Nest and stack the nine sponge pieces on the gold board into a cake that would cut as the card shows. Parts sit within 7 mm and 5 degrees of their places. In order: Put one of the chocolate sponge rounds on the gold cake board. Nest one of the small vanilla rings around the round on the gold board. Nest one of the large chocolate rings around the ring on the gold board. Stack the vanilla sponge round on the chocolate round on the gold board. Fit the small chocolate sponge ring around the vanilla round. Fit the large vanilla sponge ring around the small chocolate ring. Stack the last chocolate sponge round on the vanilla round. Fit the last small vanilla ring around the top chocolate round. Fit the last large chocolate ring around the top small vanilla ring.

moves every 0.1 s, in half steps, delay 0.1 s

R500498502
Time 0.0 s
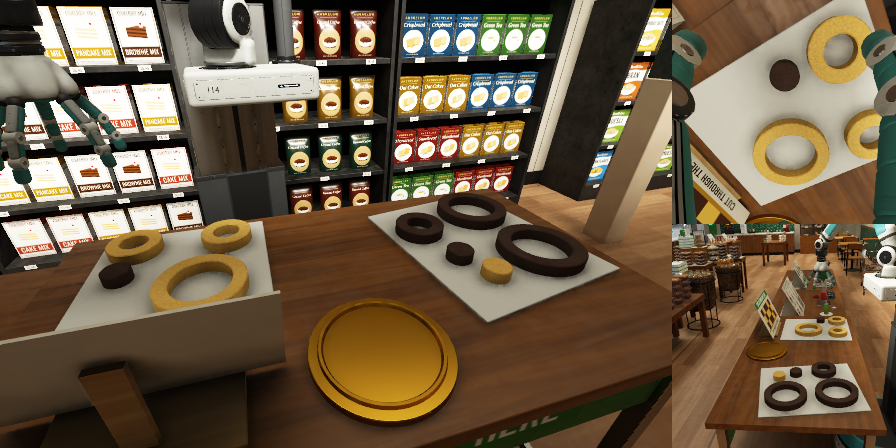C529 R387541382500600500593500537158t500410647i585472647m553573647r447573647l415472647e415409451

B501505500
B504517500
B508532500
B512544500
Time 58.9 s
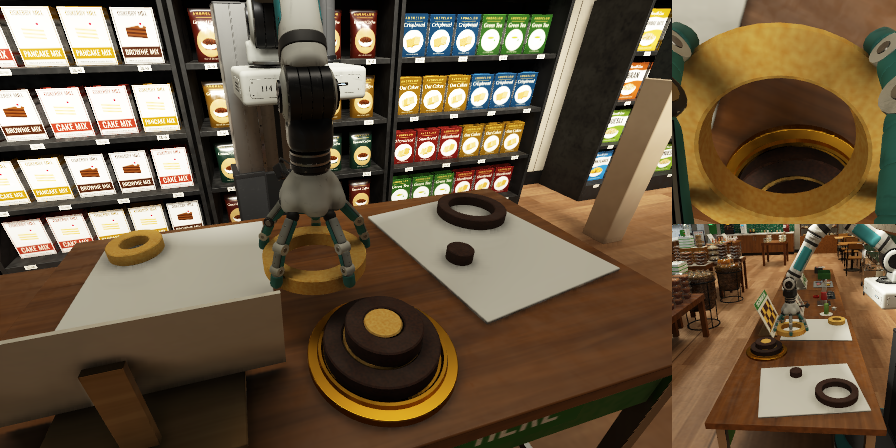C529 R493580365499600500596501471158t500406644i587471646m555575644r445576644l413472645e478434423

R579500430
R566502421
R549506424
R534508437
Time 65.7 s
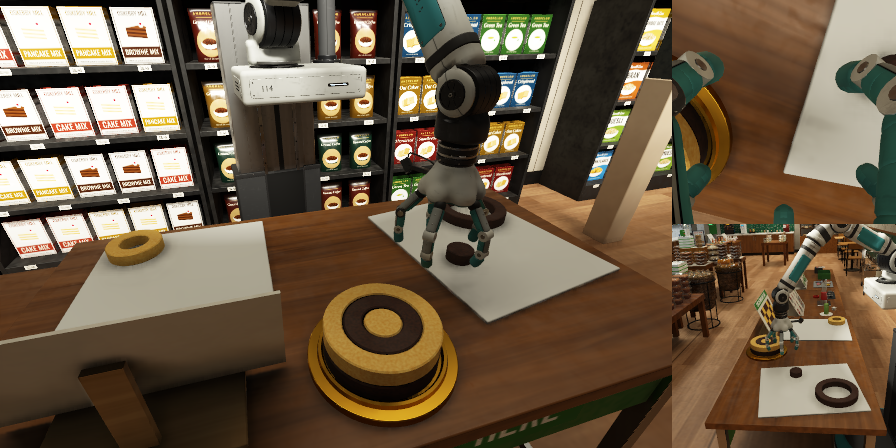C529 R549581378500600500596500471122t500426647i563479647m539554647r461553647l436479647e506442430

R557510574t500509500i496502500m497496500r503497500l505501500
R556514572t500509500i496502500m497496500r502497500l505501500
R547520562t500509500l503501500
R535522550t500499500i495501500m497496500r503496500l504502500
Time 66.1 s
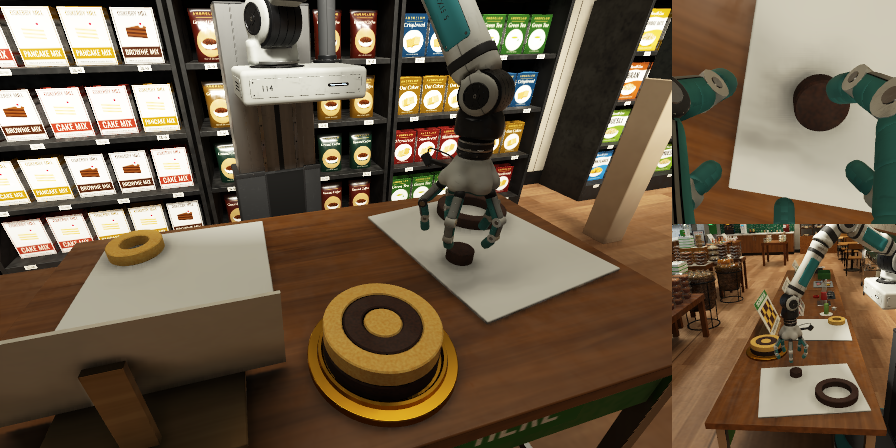C529 R562584394499600500596500471103t500438647i556482647m534547647r466547647l444482647e514442438

R521520530t500502500i490503499m494492499r506491499l510503499
R510516514t500502500i499500500m500500499r500499500l501500500
R503508507t500504500i503499500m502502500r498502500l498499500
Rt500503500
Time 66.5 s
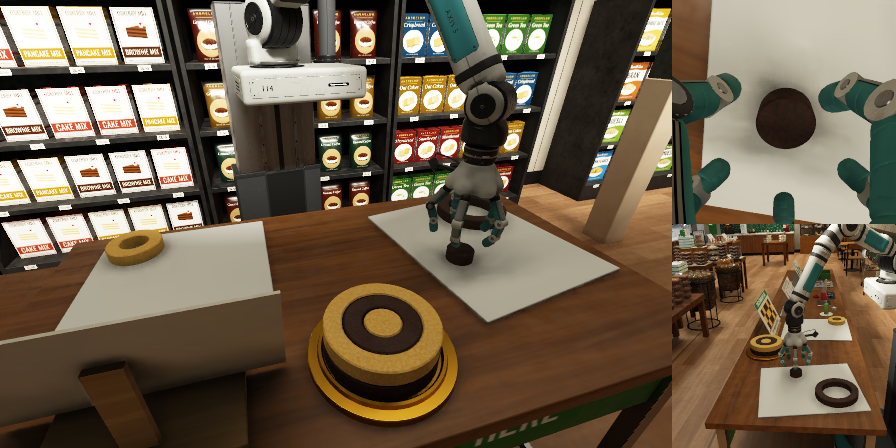C529 R566589399500600500596500471094t500441647i550484647m531543646r469543647l450484646e519445440

R496498501
hold
hold
hold
R498518500t500503500i497501500m498497500r502497500l503501500
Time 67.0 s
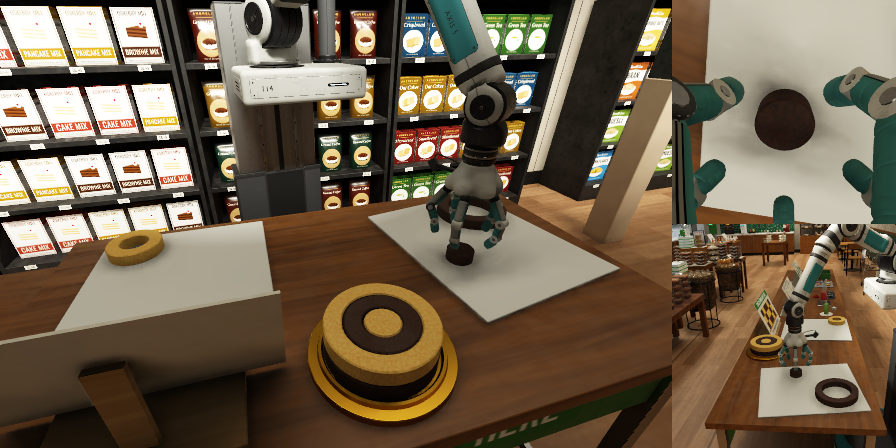C529 R566589399500600500596500471097t500443647i554483647m533545647r467545647l447483646e519445440

R500540502t500507500i493502500m496494500r504494500l507502500
R500548502t500510500i490503500m494492500r506492500l510503500
R500540500t500511500i489503500m493491500r507491500l511504500
R496528501t500511500i489504500m493491500r507491500l511504500
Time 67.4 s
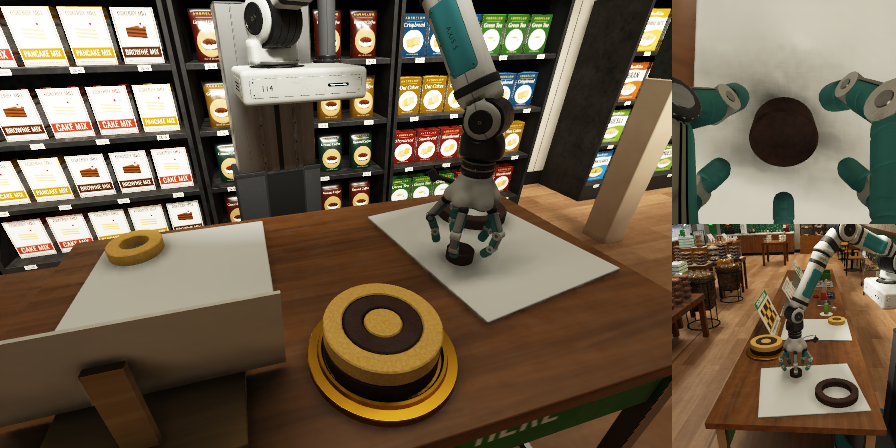C529 R567596399500600500596500471085t500450647i548484647m530540647r470540647l453484646e521451438

R496516501t500511500i489504500m493491500r507491500l511504500
R498506502t500511500i489504500m493491500r507491500l511503500
R498502502t500503499i496501499m498497499r503497499l503501499
Rt500505498i494502498m496495498r504494498l506502498
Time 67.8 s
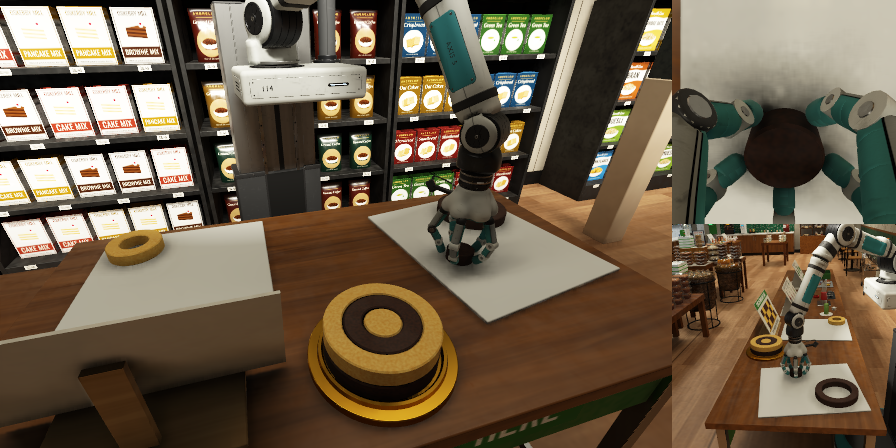C529 R567601399500600500596500471057t500464647i535489647m521530647r478530647l466489647e522454437

R498500502t500503500i498501500m499498500r501498500l499500500
Rt500502500i498501500m499498500r501498500l502501500
Rt500503499i495501499m497496499r503496499l504502499
Rr503496498
hold
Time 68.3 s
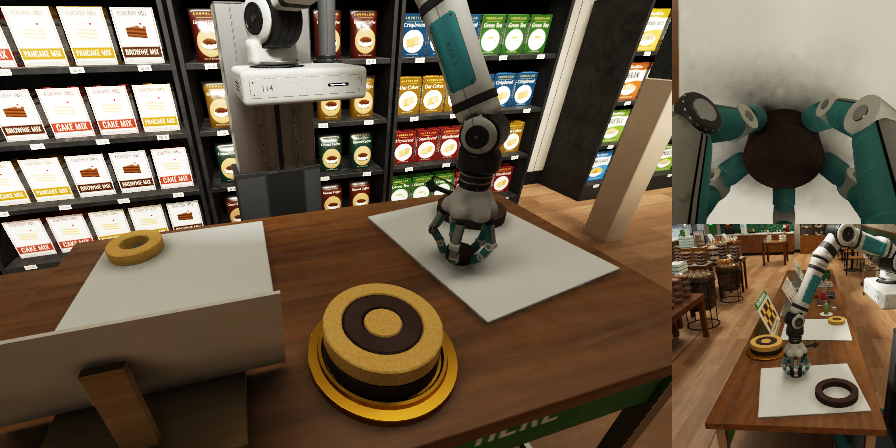C529 R567601399500600500596500471051t500467646i532490646m520527646r480527646l468490646e522454437

R498498500t500502499
R496490499l504501499
R494478499
R491462492
R483450482
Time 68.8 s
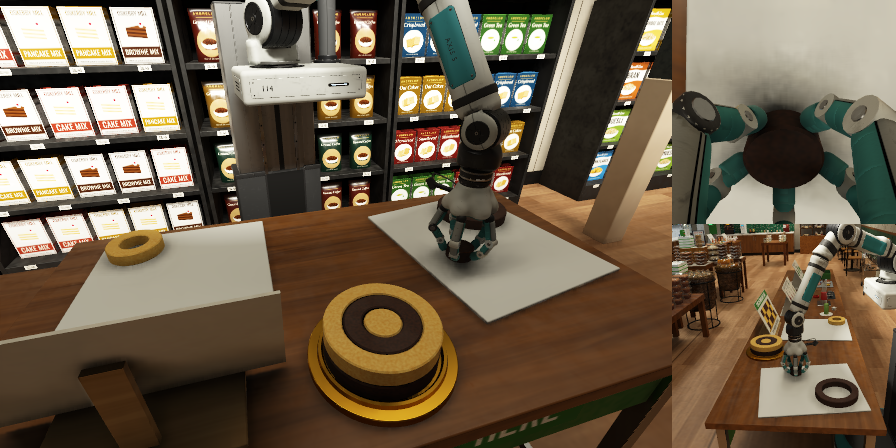C529 R566598399500600500596500471050t500467646i531490646m520527646r481527646l468489646e522453437

R470442466
R456440451
R445444437
R438454429
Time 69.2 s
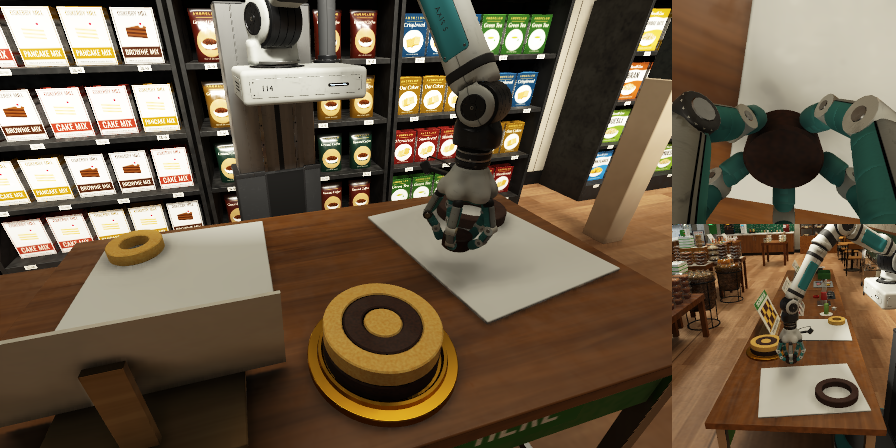C529 R559586390500600500596500471051t500466646i531490646m520527646r481526646l468490646e515445436

R435466424
R433472422
R432478420
R430482419i498502499r502498499
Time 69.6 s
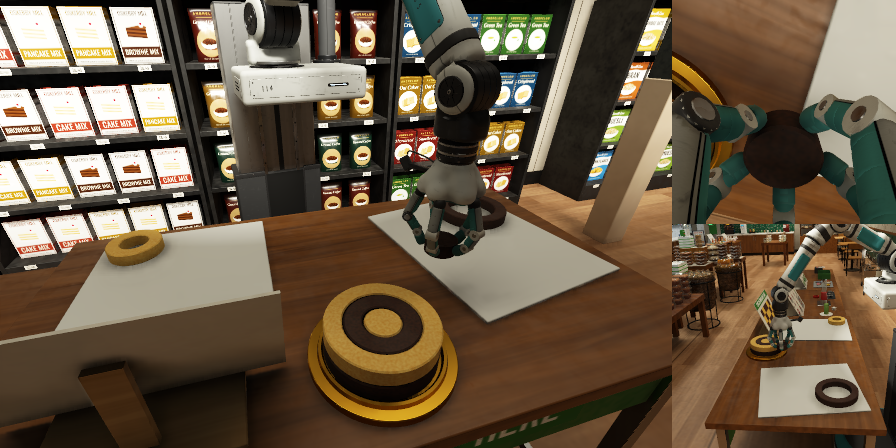C529 R545579373500600500596500471050t500466646i531490646m520527646r481526646l469490646e505441430

R430488419
R432492420
R432496420
R433500422
